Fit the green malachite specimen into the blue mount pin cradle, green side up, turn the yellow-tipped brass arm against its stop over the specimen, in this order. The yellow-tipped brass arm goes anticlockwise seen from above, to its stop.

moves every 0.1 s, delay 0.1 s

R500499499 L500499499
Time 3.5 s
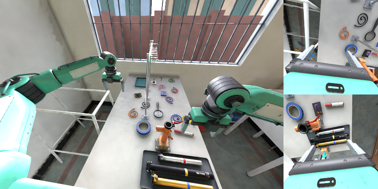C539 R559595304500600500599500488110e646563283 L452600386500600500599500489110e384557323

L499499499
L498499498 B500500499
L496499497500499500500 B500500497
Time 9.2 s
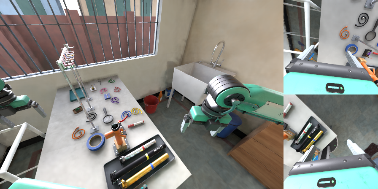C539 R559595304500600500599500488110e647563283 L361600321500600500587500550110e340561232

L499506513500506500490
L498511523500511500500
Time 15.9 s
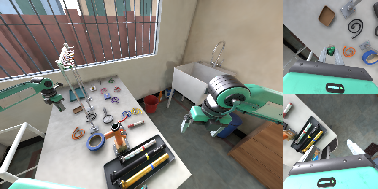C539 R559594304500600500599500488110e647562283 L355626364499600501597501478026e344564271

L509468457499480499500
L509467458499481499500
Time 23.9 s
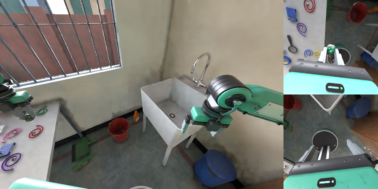C539 R560594304500600500599500488110e647562282 L363595323500600500590500543026e340561234

hold
hold
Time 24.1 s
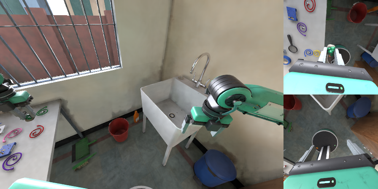C538 R559595304500600500599500488110e646563283 L363594323500600501590500544026e339561236

hold
hold
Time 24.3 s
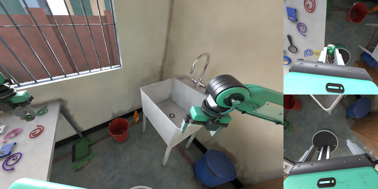C539 R559595304500600500599500488110e647563283 L363595323500600500590500543026e340561235

hold
hold
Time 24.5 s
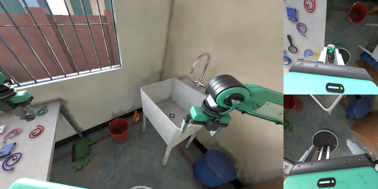C539 R559595304500600500599500488110e647563283 L363595323500600500590500543026e340561235

hold
L493503498
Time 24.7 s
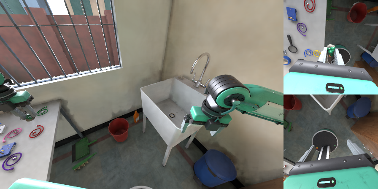C539 R559595304500600500599500488110e646563283 L363595323500600501590500543026e340561235

L485508497
L473515495
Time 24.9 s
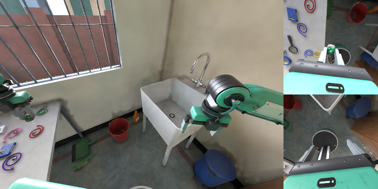C539 R559595304500600500599500488110e646563283 L360597323500600500590500543026e340561233

L463520494
L458523494
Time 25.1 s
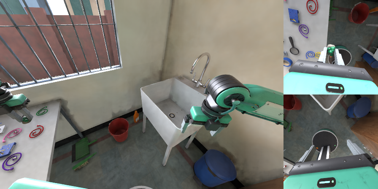C539 R559595304500600500599500488110e646563283 L352601322500600500590500543026e340560230

L458524494
L458523494e500502493
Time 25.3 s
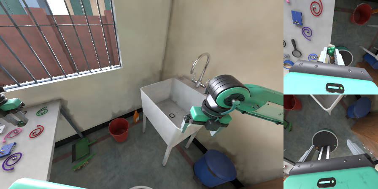C539 R559595304500600500599500488110e647563283 L343607321501600500590499543026e341560228

L458523494
L457523494
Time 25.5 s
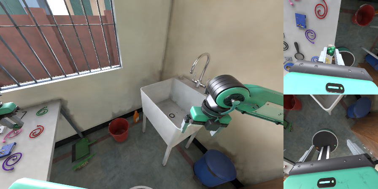C539 R559595304500600500599500488110e647563283 L334612320500600500590499543026e341561227

L457524493
L458523494
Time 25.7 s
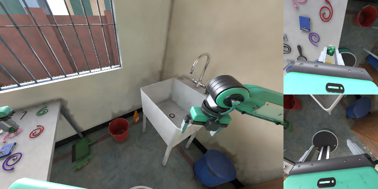C539 R559595304500600500599500488110e647563283 L324618318500600500590499543026e341560226

L458523494
L457523494
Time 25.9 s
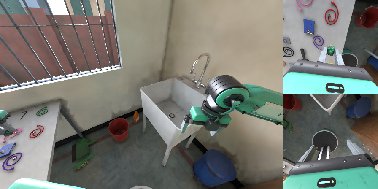C539 R559595304500600500599500488110e647563283 L315623317500600500590500543026e341560228

L457524494e498503514
L458524495e498505517
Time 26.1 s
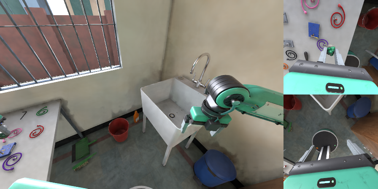C539 R559595304500600500599500488110e647563283 L305629316500600500590500543026e340560230

L460525495e498504521
L464528495500500500500e498503524
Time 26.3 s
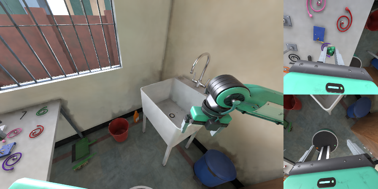C539 R559594304500600500599500488110e647562283 L297634315500600500590499543026e340560234

L468530495
L474528497
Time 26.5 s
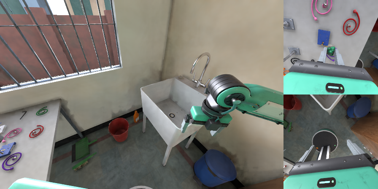C539 R559594304500600500599500488110e647562283 L289641314501600500590499543026e340561239

L481524498
L489515498
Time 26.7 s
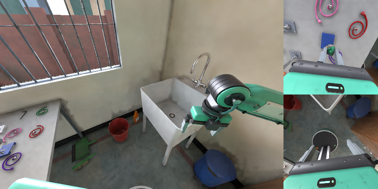C539 R560594304500600500599500488110e647562283 L285647313501600500590499543026e340562244

L495508498
L498503499
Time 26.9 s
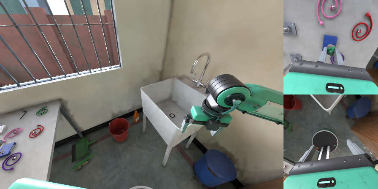C539 R560594304500600500599500488110e647562283 L283649313501600500590500543026e340562246

hold
hold
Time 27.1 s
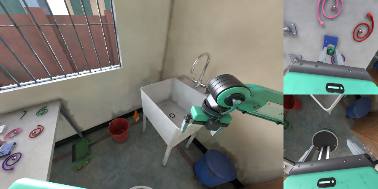C539 R560594304500600500599500488110e647562283 L283649313500600500590500543026e340562246

L501499499
hold
hold
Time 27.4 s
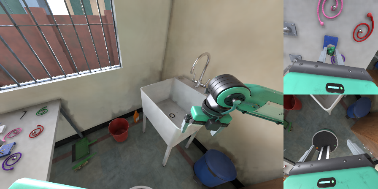C539 R560594304500600500599500488110e647562283 L283650313500600500590500543026e340562246

hold
L500503500500500501500
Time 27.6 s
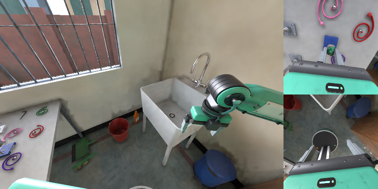C539 R560594304500600500599500488110e647562283 L283650313500600500590500543026e340562246

L498508501
L499514501
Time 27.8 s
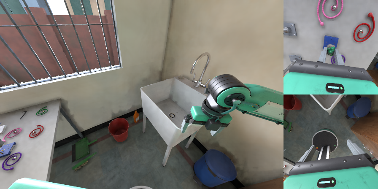C539 R559594304500600500599500488110e647562283 L282652313500600500590500543026e340563248

L500517499
L500514499
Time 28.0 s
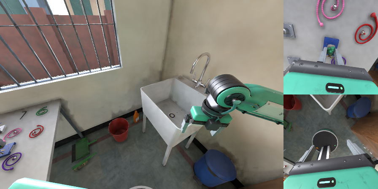C539 R559594304500600500599500488110e647562283 L282656313500600500590500543026e340563250

L501510498
L501507498
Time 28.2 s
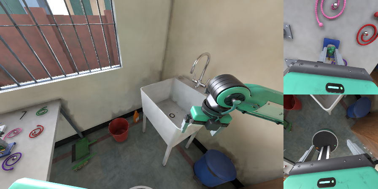C539 R560594304500600500599500488110e647562283 L282658313500600500590500543026e341564252

L501505499
L501503500
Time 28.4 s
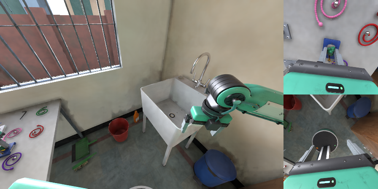C539 R560594304500600500599500488110e647562283 L282660313500600500590500543026e341564253

L501502499
L501501499
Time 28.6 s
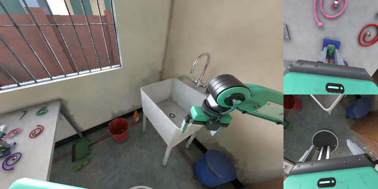C539 R559594304500600500599500488110e647562283 L282660313500600500590500543026e341564253

hold
hold
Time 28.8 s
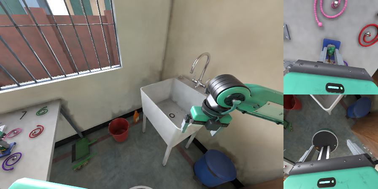C539 R559594304500600500599500488110e647562283 L282660314499600500590500543026e340564254

L501500499500500500510
L501500499500500500514
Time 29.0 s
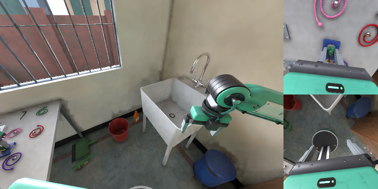C539 R559594304500600500599500488110e647562283 L282661314500600500590500543034e341564254

hold
hold
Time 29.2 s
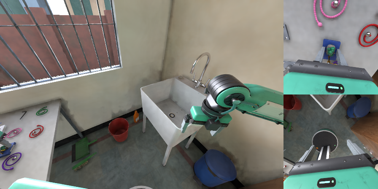C539 R559594304500600500599500488110e647562283 L282661313500600500590500543040e341564254

L501497498
hold
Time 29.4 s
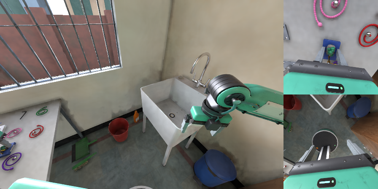C539 R560594304500600500599500488110e647562283 L282661313500600500590500543040e341564253

hold
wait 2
L501491499
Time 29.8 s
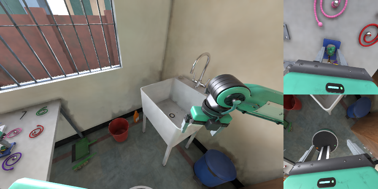C539 R559594304500600500599500488110e647562283 L282661313500600500590500543040e341564253

L502482499500500500489
L507475496
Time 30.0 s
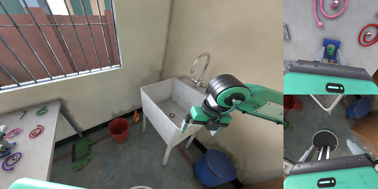C539 R560594304500600500599500488110e647562283 L282659313500600500590500543039e341563251

L514475491500500500479
L524483485
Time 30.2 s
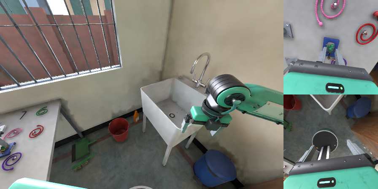C539 R560594304500600500599500488110e647562283 L284653312500600500590500543018e340562245

L530495482500500500492e499496464
L525504484
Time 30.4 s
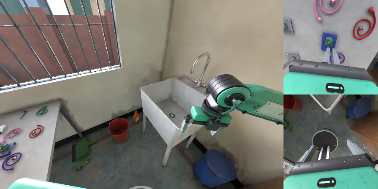C539 R560594304500600500599500488110e647562283 L289651309499600500590501543000e340560237

L517510488
L509510493
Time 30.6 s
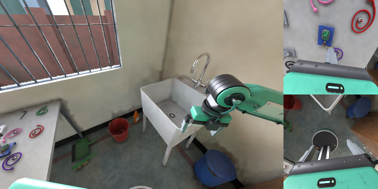C539 R559594304500600500599500488110e647562283 L294652306499600500590501543000e340560234

L504507497
hold
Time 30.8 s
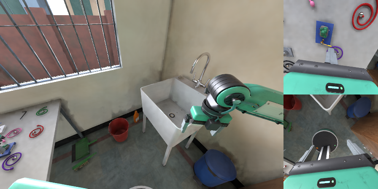C539 R559594304500600500599500488110e647562283 L295655305499600500590501543000e340560233

hold
hold
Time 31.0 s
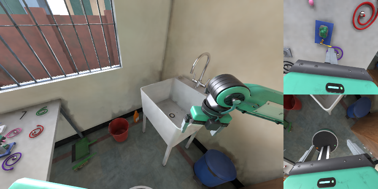C539 R559594304500600500599500488110e647562283 L296655305500600500590501543000e340560233

L500499503
L498499508
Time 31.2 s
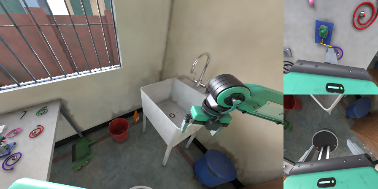C539 R559594304500600500599500488110e647562283 L295655306500600500590500543000e340560234

L496499511
L494499512
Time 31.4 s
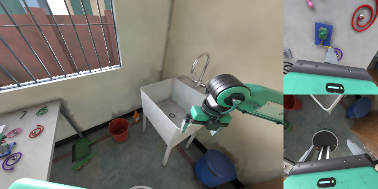C539 R559594304500600500599500488110e647562283 L294655308500600500590500543000e340561237

L491498511
L488498509
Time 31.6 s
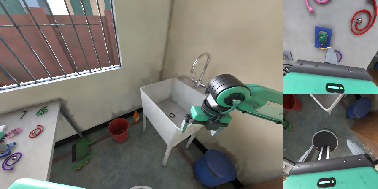C539 R559594304500600500599500488110e647562283 L292655311500600500590500543000e340561240

L488498505
L489498502
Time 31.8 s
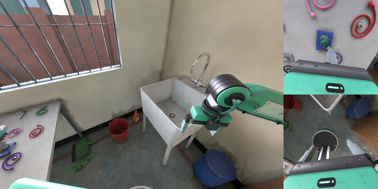C539 R559594304500600500599500488110e647562283 L290655312500600500590500543000e340562243

L490498500
L492499499
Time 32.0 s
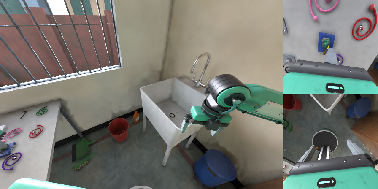C539 R559594304500600500599500488110e647562283 L287655312500600500590500543000e340562245

L494499497
L496499497
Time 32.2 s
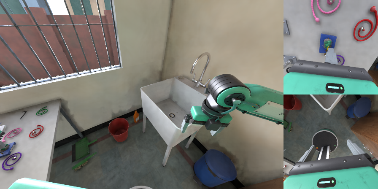C539 R559594304500600500599500488110e647562283 L286655312500600500590500543000e340562246

hold
hold
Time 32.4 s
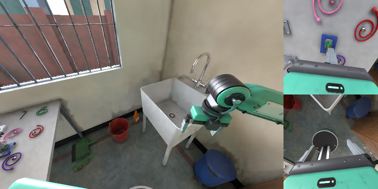C539 R559594304500600500599500488110e647562283 L285655312500600500590500543000e340562246

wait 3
L500499499
hold
L500499499
hold
L500499499
L500498499
L502495500
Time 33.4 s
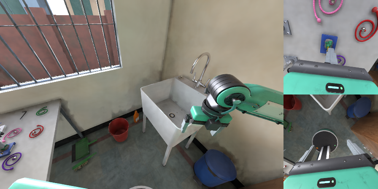C539 R559594304500600500599500488110e647562283 L285655312500600500590500543000e340562246

L505488501500500500523
L506475501
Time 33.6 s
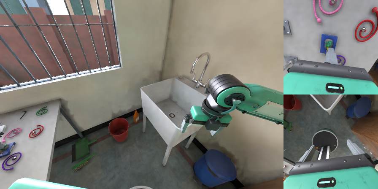C539 R559594304500600500599500488110e647562283 L286654312500600500590500543000e340562245

L505462501500500500540
L505455501500500500540
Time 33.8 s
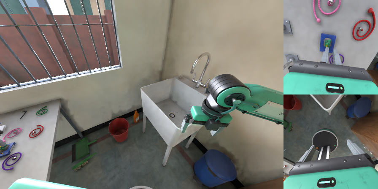C539 R560594304500600500599500488110e647562283 L287648312500600500590500543033e340561241

L504455501500500500536
L503464500
